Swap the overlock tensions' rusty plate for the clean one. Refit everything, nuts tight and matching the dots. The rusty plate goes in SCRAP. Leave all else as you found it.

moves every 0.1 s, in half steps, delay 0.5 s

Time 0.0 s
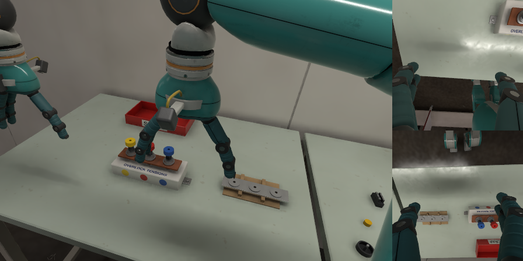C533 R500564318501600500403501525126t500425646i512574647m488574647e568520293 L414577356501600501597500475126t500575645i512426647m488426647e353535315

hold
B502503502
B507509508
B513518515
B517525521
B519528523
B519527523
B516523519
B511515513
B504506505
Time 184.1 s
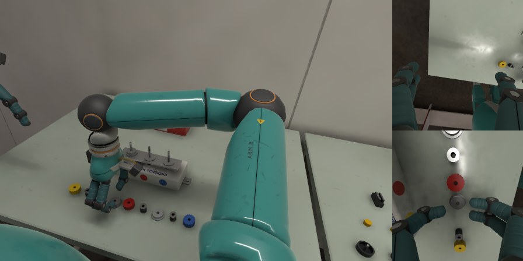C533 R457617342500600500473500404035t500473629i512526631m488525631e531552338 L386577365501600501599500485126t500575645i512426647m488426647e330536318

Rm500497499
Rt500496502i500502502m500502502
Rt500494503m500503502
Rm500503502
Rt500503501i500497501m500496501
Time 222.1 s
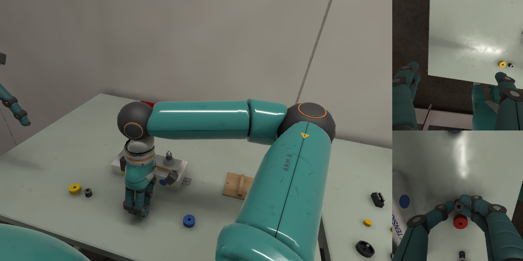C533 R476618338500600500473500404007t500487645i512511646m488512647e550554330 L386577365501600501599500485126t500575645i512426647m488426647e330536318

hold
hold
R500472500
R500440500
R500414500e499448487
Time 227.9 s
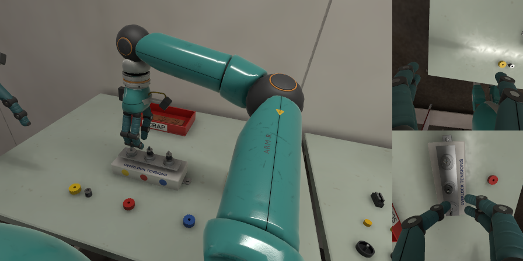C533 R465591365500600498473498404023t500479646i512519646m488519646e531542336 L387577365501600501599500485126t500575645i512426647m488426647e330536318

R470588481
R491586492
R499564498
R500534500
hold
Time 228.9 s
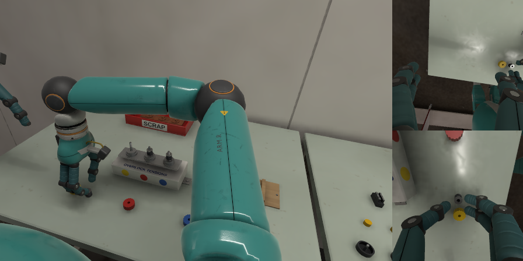C533 R439612348500600499473499404023t500479646i512520646m488519646e513550341 L386577365501600501599500485126t500575645i512426647m488426647e330535318

R501526502t500502500i500498500
R503528500t500503499
R502522499t500499500i500501500m500501500
R500512500t500503499i500498499m500498499
Rt500499500i500499500m500499500
hold
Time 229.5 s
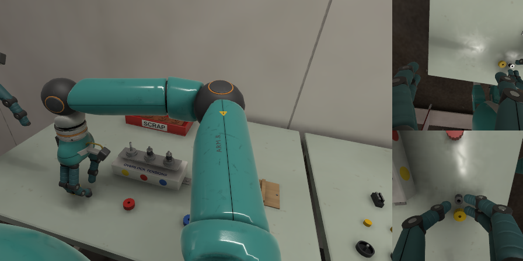C533 R439614348500600500473500404019t500481645i512518646m488518646e513552341 L386577365501600501599500485126t500575645i512426647m488426647e330535318

Rt500499501i500500501m500500501
Rt500503501i500497501m500497501
Ri500496500m500496500
Rt500505500i500495500m500495500
Rt500502499i500498499m500498499
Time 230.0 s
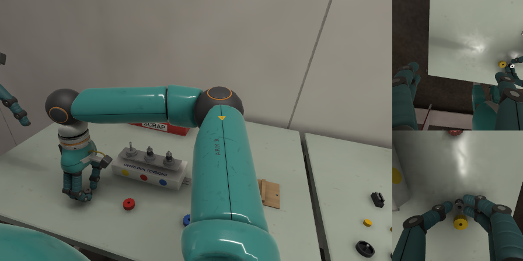C533 R440618348500600500473500404018t500482645i512517646m488517646e513554341 L386577365501600501599500485126t500575645i512426647m488426647e330535318

Rt500505498i500496499m500496499
Rt500501500i500499500m500499500
Rt500504499i500497499m500497499
Rt500506498i500495498m500494498
Rt500508497i500494498
Ri500494498m500494498
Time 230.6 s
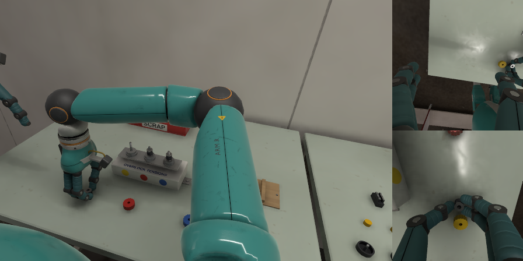C533 R440618348500600500473500404009t500486645i512513646m488513646e513554341 L386577365501600501599500485126t500575645i512426647m488426647e330535318

Rm500494498
hold
hold
R500470500
R500438500e503460492
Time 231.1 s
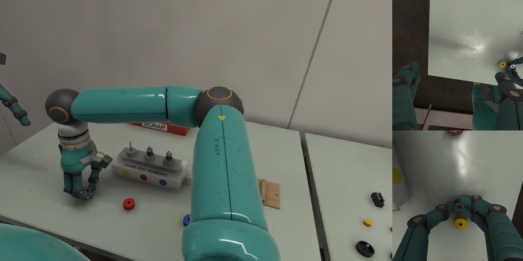C533 R440618348500600500473500404005t500488645i512511646m488511646e513554341 L386577365501600501599500485126t500575645i512426647m488426647e330535318

R500412500e498446489
R504400505e499448487
R520406525e515456487
R541428550e528472489
R558460569e536488493
R564486580500500500500
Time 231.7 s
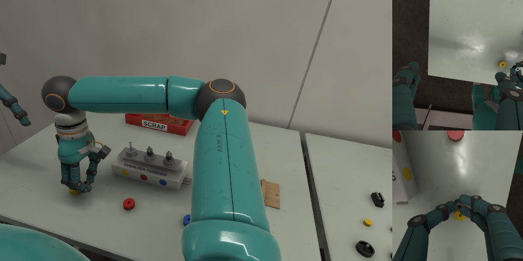C533 R440606348500600500473500404005t500488645i512511646m488511646e514547340 L386577365501600501599500485126t500575645i512426647m488426647e330536318

R565498581
R561504576
R544512557
R526516533
R512512514
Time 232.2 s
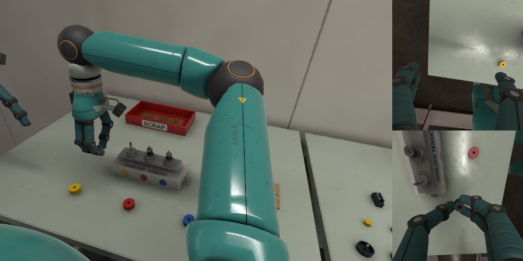C533 R449590360500600500473500404005t500488645i512511646m488511646e519540338 L387577365501600501599500485126t500575645i512426647m488426647e330536318

hold
hold
R500500500
hold
R498504501497500503500
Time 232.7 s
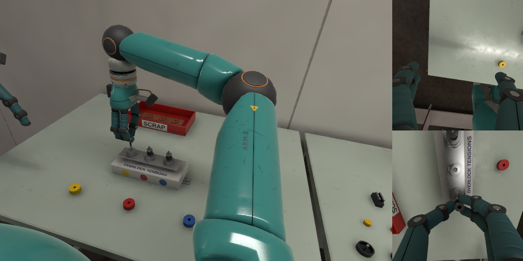C533 R462593375500600500473500404005t500488645i512511646m488511646e525545338 L386577365501600501599500485126t500575645i512426647m488426647e330536318

R498508501493500504500
R498512501
R500512503497500500500
R500510500
R500510500
R500510500
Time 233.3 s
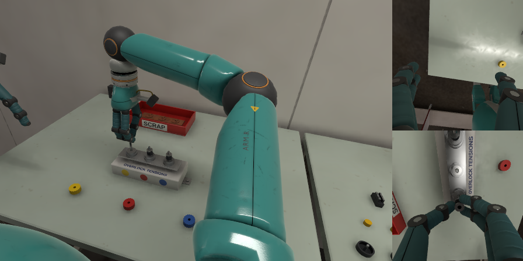C533 R462593375499600498473498404005t500488645i512511646m488511646e525546338 L386577365501600501599500485126t500575645i512426647m488426647e330536318

R500510500e506500498
R500510500e506500498
R500508500e504504499
R501510502e504504499
R501510502
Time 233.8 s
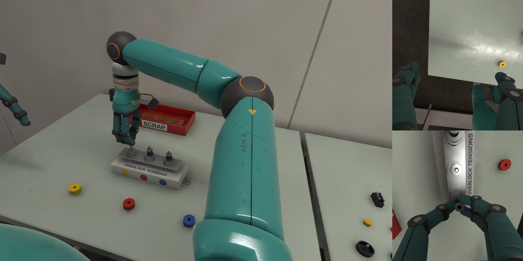C533 R461596375499600496473496404005t500488645i512511646m488511646e525547339 L386577365501600501599500485126t500575645i512426647m488426647e330536318

R500510500
R499512498
R500510500
R500508500
R500506500
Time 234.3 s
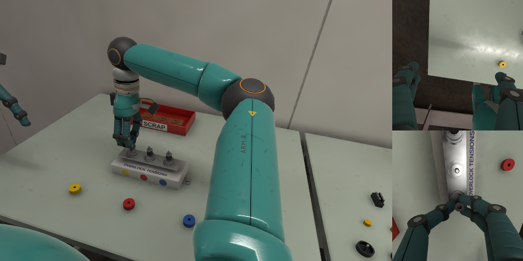C533 R462599375499600496473496404005t500488645i512511646m488511646e526548339 L387577365501600501599499485126t500575645i512426647m488426647e330535318

hold
hold
Rt500505498i500496499m500495498
R500500500500498500500t500502499i500499499m500498499
Rt500499500i500501500m500501500
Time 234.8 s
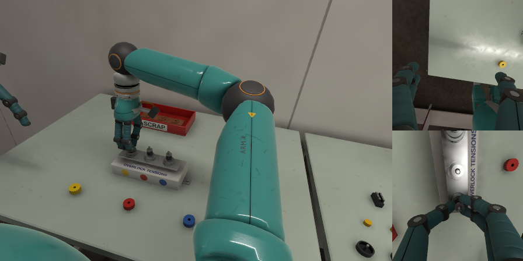C533 R462602375499600496473496404005t500488645i512511646m488511646e526549339 L386577365501600501599500485126t500575645i512426647m488426647e330535318

R500498500t500498500i500502500m500502500
R500494500t500497500i500503500m500503500
R500490500t500496500i500504500m500504500
R500486500t500488500i500512500m500513500
R500480500
R500470500i500509500m500509500
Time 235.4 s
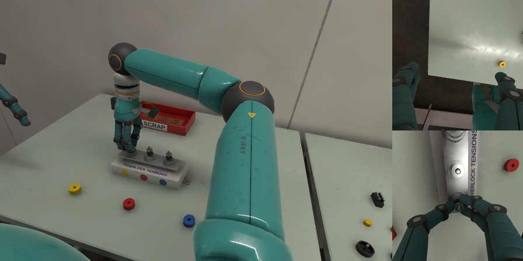C533 R462602375499600496474496404008t500487645i512512646m488512646e526549339 L386577365501600501599500485126t500575645i512426647m488426647e330535318

R499464498500498500500
R485466489500494500500
R471472475500490500500
R448484458501484502500e473482500
R427496441503478500500
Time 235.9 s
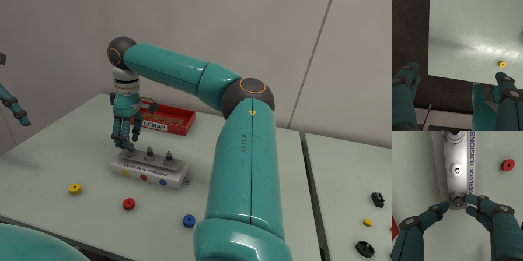C533 R462597375499600496474496404031t500475645i512523646m488524646e525547339 L386577365501600501599500485126t500575645i512426647m488426647e330535318

R418500433503476500500t500499500
R415504433502474499500
R419514438503472500500
R427534441503470500500e446510502
R452566460501472502500e463526506
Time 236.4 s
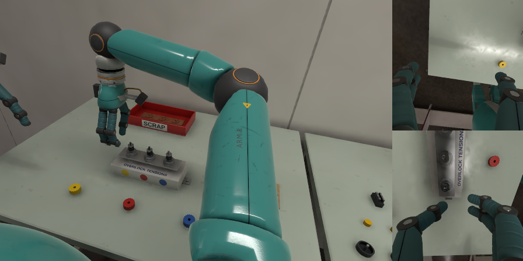C533 R451591367499600497486497401034t500474645i512525646m488525646e519543338 L387577365501600501599500485126t500575645i512426647m488426647e330535318

R476588481500474500500e482544510
R493582495500478500500e495542510
R499562498501484502500e501530507
R500534500e500518503
R500510500e501508502
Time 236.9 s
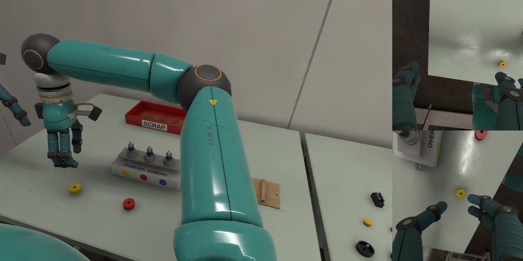C533 R431599351500600499512500401035t500473645i512525646m488525646e504545340 L386577365501600501599500485126t500575645i512426647m488426647e330536318

Re501502502
hold
hold
R500498500
hold
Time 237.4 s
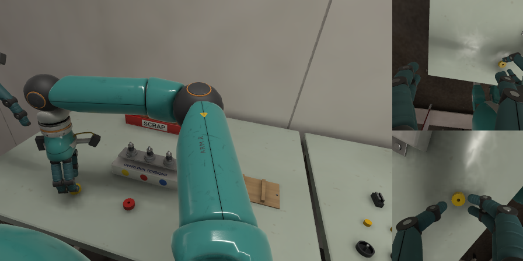C533 R430612350500600500524500403035t500473645i512525646m488525646e504552341 L386577365501600501599500485126t500575645i512426647m488426647e330536318

R500506500
R500520500t500504500i500497500m500497500
R500528500t500500501i500500501m500499500
R500526500t500503500i500498500m500497500
R500516500t500499500i500501500m500501500
Rt500504499i500497499m500498499
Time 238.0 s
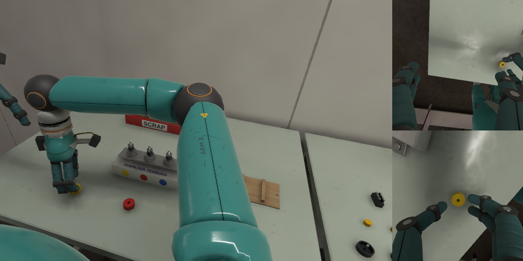C533 R430612350500600500524500403035t500473645i512525646m488525646e504552341 L386577365501600501599500485126t500575645i512426647m488426647e330536318

Rt500501500i500499500m500499500
R500500500m500499500
Rm500500501
Rt500504500i500496500m500496500
Rm500496500
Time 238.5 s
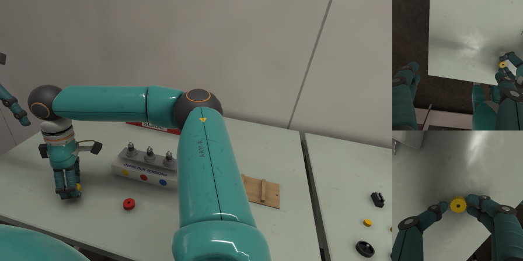C533 R430618350500600500524500403031t500475645i512524646m488523646e504556342 L386577365501600501599500485126t500575645i512426647m488426647e330536318

Rt500504500i500496500m500495500
Rt500504500i500496500m500496500
Rt500501500i500499500m500499500
Rt500506498i500496499m500496499
Rt500510496i500493497m500493497
Rt500512495i500491497m500491497
Rt500512496i500490497m500490497
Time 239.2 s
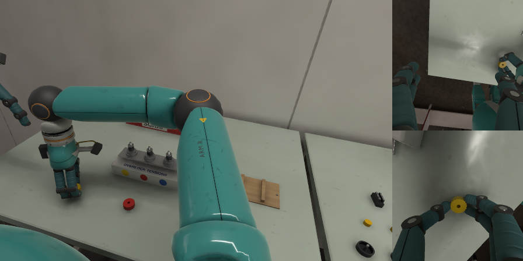C533 R430618350500600500524500403021t500480645i512519646m488518647e504556342 L386577365501600501599500485126t500575645i512426647m488426647e330536318

Rt500511496m500491497
hold
hold
R500474500502494499500
R500446500502488499500
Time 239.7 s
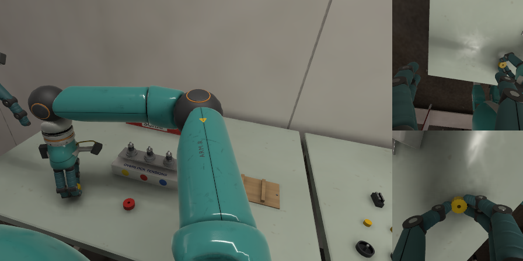C533 R430618350500600500524500403018t500483644i512518646m488517646e504556342 L386577365501600501599500485126t500575645i512426647m488426647e330536318

R500422500500482500500
R504408502500480500500e502452490
R516408512500476500500e509450489
R534420526500474500500
R555452542500474500500
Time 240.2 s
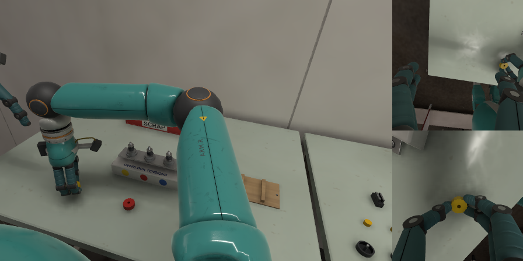C533 R430614350500600501527500404017t500483645i512518646m488517646e504555341 L387577365501600501599500485126t500575645i512426647m488426647e330536318

R571478557500476500500
R576494563500478500500
R576500563500478500500
R574502558500480500500e546506497
R567502553500482500500e539502496
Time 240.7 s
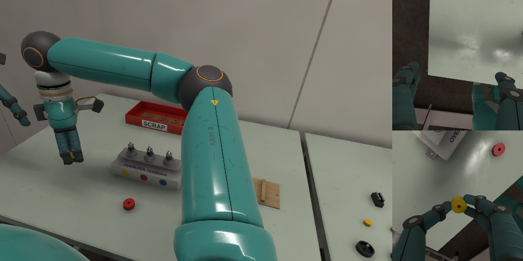C533 R437591356500600501549501413017t500483645i512518646m488517646e509543339 L386577365501600501599500485126t500575645i512426647m488426647e330536318

R547508539502484499500
R528516523502488499500
R511514509
hold
hold
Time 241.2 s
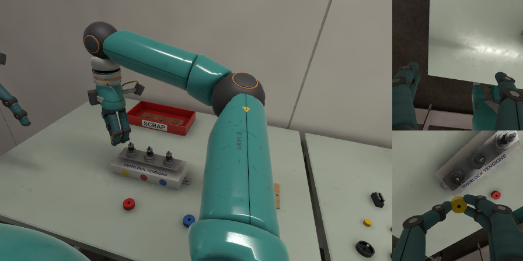C533 R457590372499600500565500424017t500483645i512518646m488517646e523546339 L387577365501600501599500485126t500575645i512426647m488426647e330536318

hold
R500502500
R500506500497500500500
R498508501496500498500
R498510501
R499510498
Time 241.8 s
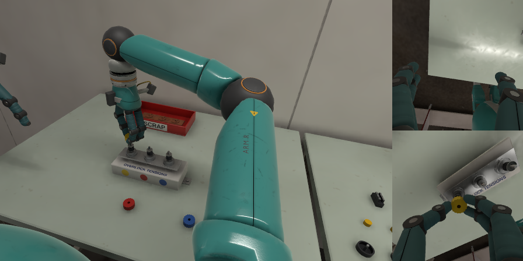C533 R461593375500600500569500427017t500483645i512518646m488517646e525548339 L386577365501600501599500485126t500575645i512426647m488426647e330536318

R499512498
R500508500
R500504500
hold
hold
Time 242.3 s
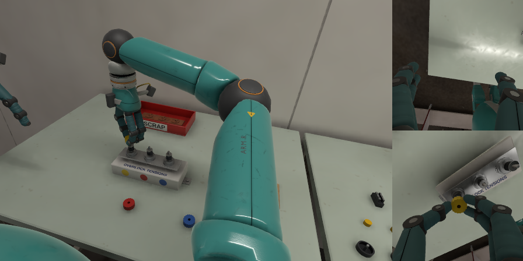C533 R461595375501600498569498428017t500483645i512518646m488517646e524549339 L386577365501600501599500485126t500575645i512426647m488426647e330536318

R500502500500546500500
R501502502500594500500e503490497
R503502500498614501500
R503502500498620501500
R503502500497620500500e509488495
R503502500499620498500
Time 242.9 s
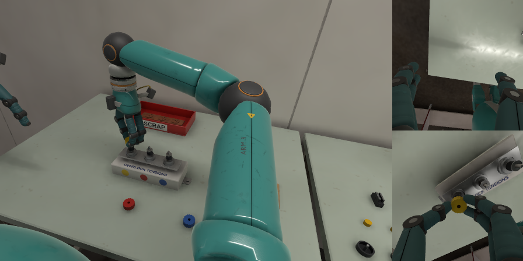C533 R461596375501600498566498425017t500483645i512517646m488517646e524549339 L386577365501600501599500485126t500575645i512426647m488426647e330536318

R502502499499620498500
R503502497500620500500e506484495
R503502497498620501500
R503502497498620501500
R500502497497620500500e500482494
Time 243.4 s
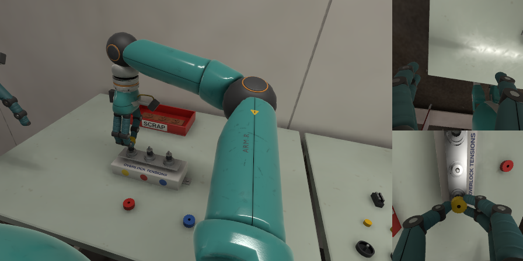C533 R462596375499600499454498411017t500483645i512517646m488517646e526546338 L387576365501600501599500485126t500575645i512426647m488426647e330535318

R500502497499618498500
R500502497499618498500
R500502497498620501500e498480494
R500502497498620501500
R499502498500618500500
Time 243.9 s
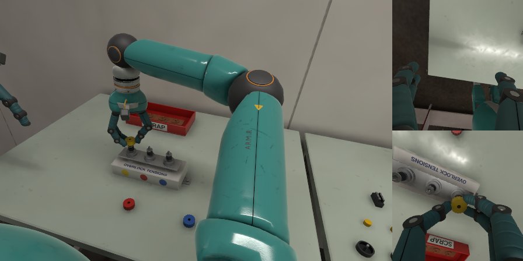C533 R462596375498600501400498503017t500483645i512517646m488517646e528542337 L387577365501600501599500485126t500575645i512426647m488426647e330535318

R499502498499618498500e489478494
R499502498497620500500
R497502500498620501500
R497502500500618500500e486478493
R497502500499620498500
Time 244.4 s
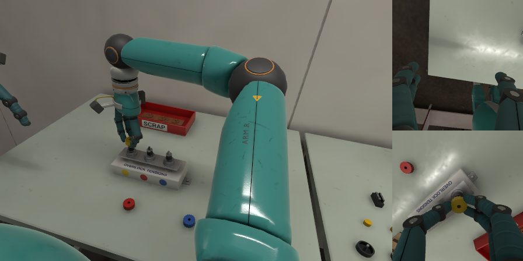C533 R462596374500600502459498591017t500483645i512517646m488517646e526537335 L386577365501600501599500485126t500575645i512426647m488426647e330535318

R498502501497620500500
R498502501498620501500e488480492
R498502501500620500500
R498502501500618500500
R500502503498610501500e486478491
